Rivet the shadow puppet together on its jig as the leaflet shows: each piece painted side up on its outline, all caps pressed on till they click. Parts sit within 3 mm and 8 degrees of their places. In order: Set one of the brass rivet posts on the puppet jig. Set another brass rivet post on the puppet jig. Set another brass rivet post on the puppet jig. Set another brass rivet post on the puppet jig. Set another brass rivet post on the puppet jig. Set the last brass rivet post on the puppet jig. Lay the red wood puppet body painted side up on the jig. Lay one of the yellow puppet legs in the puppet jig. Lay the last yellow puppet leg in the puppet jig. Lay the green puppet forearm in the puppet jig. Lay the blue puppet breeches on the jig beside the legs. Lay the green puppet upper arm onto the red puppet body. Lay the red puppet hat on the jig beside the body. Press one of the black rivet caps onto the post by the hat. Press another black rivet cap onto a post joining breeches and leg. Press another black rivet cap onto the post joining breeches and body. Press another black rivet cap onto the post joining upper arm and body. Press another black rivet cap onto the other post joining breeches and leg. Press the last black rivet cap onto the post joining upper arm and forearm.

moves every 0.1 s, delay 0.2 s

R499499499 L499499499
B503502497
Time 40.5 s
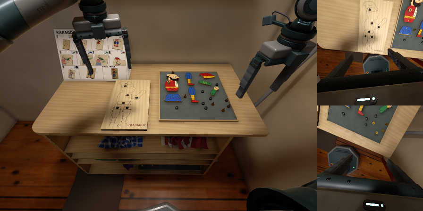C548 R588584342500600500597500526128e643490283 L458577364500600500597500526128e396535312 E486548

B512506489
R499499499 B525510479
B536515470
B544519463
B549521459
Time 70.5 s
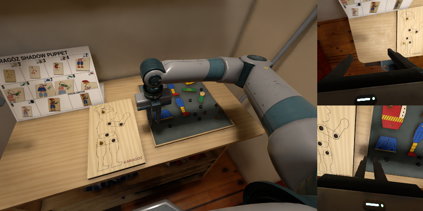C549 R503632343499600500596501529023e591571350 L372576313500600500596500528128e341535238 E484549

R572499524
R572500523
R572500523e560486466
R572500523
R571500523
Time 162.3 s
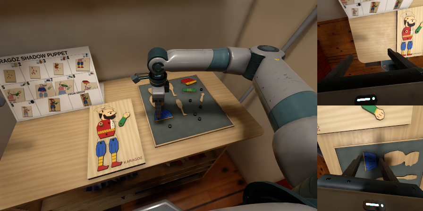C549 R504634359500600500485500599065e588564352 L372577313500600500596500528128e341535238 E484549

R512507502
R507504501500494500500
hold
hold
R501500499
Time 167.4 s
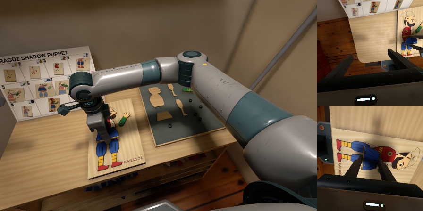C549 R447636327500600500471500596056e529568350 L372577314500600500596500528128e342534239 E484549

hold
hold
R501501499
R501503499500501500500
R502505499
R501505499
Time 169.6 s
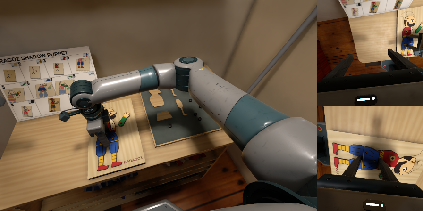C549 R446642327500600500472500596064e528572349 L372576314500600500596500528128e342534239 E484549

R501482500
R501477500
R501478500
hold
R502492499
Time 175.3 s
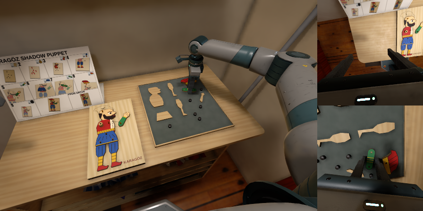C549 R547643407500600500506500600035e606565345 L372576313500600500596500528128e341535238 E484549

R500499499500500500464
hold
hold
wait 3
R501491499
R501482499
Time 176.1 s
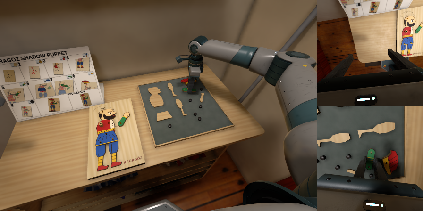C549 R547643407500600500506500600026e606565345 L372576313500600500596500528128e341535238 E484549

R501473499
R499469498e500484502
R495473496
R489480492
R477489485
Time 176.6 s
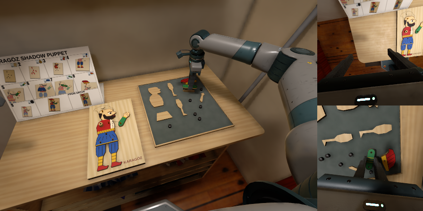C549 R546634406500600500506500600026e606560346 L372576313500600500596500528128e341535238 E484549

R465494477
R453497470
R446498466
R441499463e472504511
R440499462e468503512
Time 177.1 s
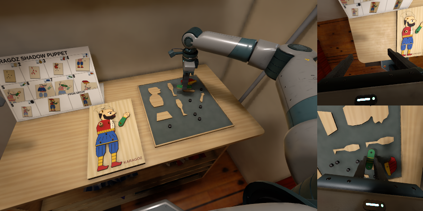C549 R533632398500600500506500600026e602560348 L372576313500600500596500528128e341535238 E484549

R439500461e466502512
R439499461
R440499461
R440499461
R440499461
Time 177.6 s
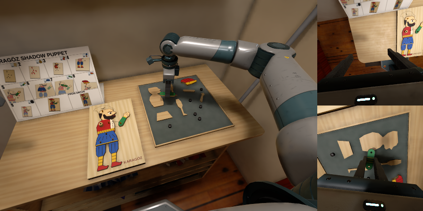C549 R509632383501600500506500600026e589561352 L372576313500600500596500528128e341534238 E484549

R440499461
R440499461e450504507
R440499462e447504505
R440499462500500501500e445501504
R440499462
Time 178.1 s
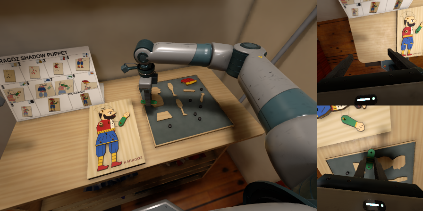C549 R486632368501600500506500600026e570563356 L372576313500600500596500528128e342534238 E484549

R440500461
R440500462
R444504464
R449509467
R461512474
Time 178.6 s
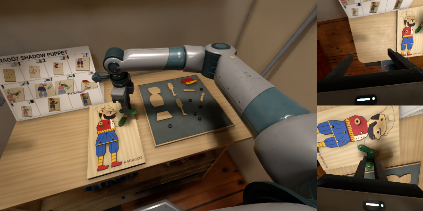C549 R462632353500600500506500600026e547564355 L372576313500600500596500528128e342534239 E484549

R472512481
R485508489
R493504494
hold
hold
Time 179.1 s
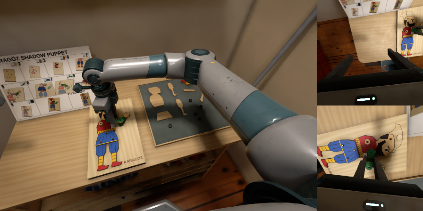C549 R451636346500600500506500600026e536567353 L372576314500600500596500528128e342534239 E484549

hold
R501502499
R501504499
R502505499
R502504499
R502504499
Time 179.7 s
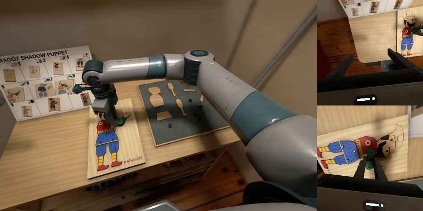C549 R451637346500600500506500600026e536568352 L372576314500600500596500528128e342534239 E484549

R501504499
R501505500
R501506500
R501507500
R501507499
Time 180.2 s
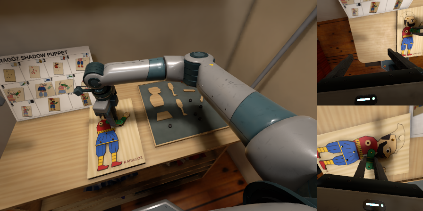C549 R451640346500600500506500600026e536569352 L372576313500600500596500528128e342534239 E484549

hold
hold
hold
R501500499500500500515
R501500499500500500510
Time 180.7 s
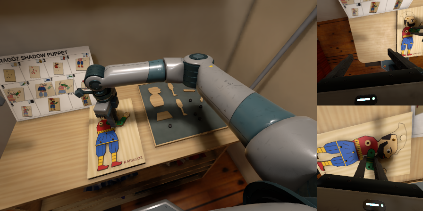C549 R451641346500600500506500600026e536570352 L372576314500600500596500528128e342534239 E484549

hold
hold
R501495499
R501489499
R501482500
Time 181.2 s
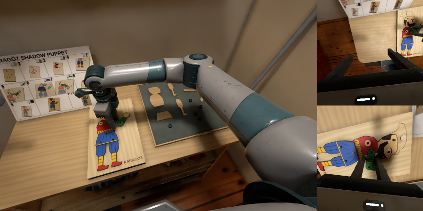C549 R451641346500600500506500600036e536570352 L372576313500600500596500528128e342534239 E484549

R501477500e498486502
R501478500e499486502
R501485499e498491501
Re498496500
hold
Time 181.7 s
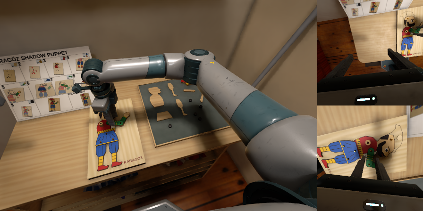C549 R451635346500600500506500600036e536566353 L372576313500600500596500528128e342534239 E484549

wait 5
R502499500
hold
hold
R506497503500499500529
R512496508
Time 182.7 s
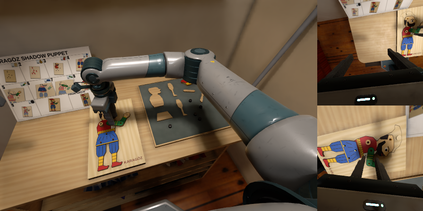C549 R451635346500600500506500600036e536566353 L372577313500600500596500528128e342535239 E484549

R523494517500497500500
R534494526500496500500
R544494534500495500500
R551495540500494500500
R555497543500494500500e551494505
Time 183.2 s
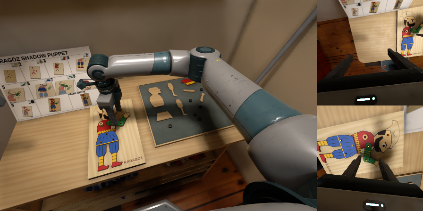C549 R458633352500600500503500600065e545565355 L372577314500600500596500528128e342535239 E484549

R557498544500494500500e551494503
R557499544500495500500e549494501
R557499544500495500500
R557499545500494500500
R557499545500494500500
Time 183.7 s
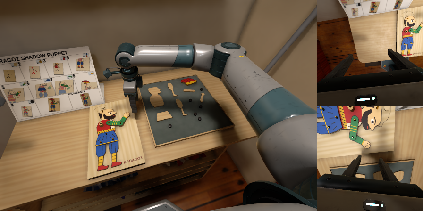C549 R479632369500600500495500600065e565562356 L372576313500600500596500528128e342534238 E484549

R557499545500494500500
R558499544501495500500
R558499544501495500500e532495495
R558499544501495500500e529493495
R557499545501494500500
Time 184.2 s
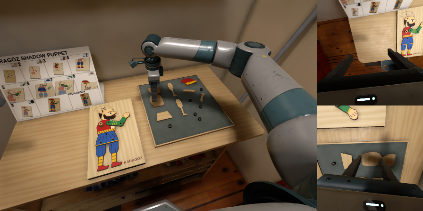C549 R500632387500600500487500599065e581561354 L372577313500600500596500528128e341535238 E484549

R557499545501494500500
R558499544500494500500
R558499544500495500500
R557499544501495499500
R557500544501495499500
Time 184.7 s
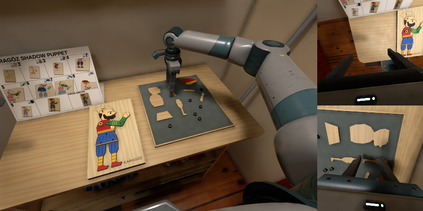C549 R522632405499600500479500598065e590560352 L372576313500600500596500528128e341535238 E484549

R554503541501494499500
R549507537501494500500
R538510529501495500500e493502502
R527510521501496500500
R515507512
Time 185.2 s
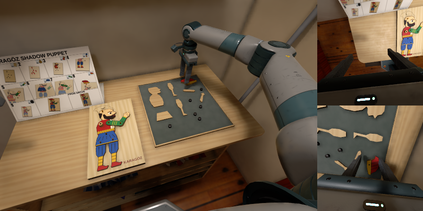C549 R543634422500600499472501596065e591560352 L372576313500600500596500528128e341535238 E484549

hold
hold
hold
hold
hold
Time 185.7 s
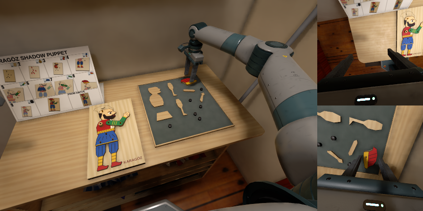C549 R548636426500600500469500595065e590560352 L372576313500600500596500528128e341534238 E484549

R500504499
R500509499
R500514499500499500500
R500516499
R500515498
R500512498
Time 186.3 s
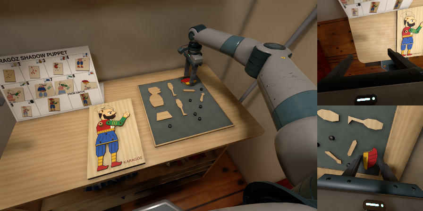C549 R548640426500600500469500595065e589562352 L372576313500600500596500528128e341534238 E484549

R500507499
R500503499
hold
hold
hold
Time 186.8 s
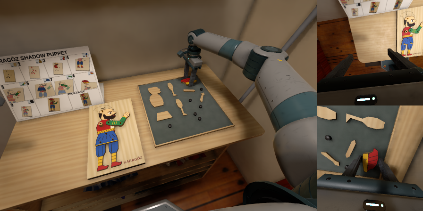C549 R547643426500600500468500595065e589564352 L372576313500600500596500528128e341534238 E484549

hold
hold
hold
R500499498
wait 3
R501499499500500500460
R501499499500500500460
R500499499500500500460
R500499499500500500490
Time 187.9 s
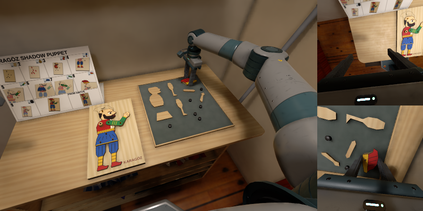C549 R547643426500600500468500595056e589564352 L372576313500600500596500528128e341534238 E484549

R500499499500500500490
R501499499500500500490
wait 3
R500499499
hold
hold
R500491499
R501482499
R501472499
R500468498
